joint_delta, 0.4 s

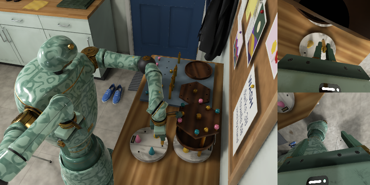R joints 138 56 -89 141 -89 115 -132, 274 -200 245, 0 0 -100, 0 -100 0, 110. L joints 102 11 -89 76 120 -111 119, 562 34 110, 13 5 -99, 32 -95 0, 14. Torso joints 295. Base. Camera 744 -541 1016, -32 63 -71, 91 41 -5

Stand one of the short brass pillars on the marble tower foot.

L491505500509481511497486 B500500500
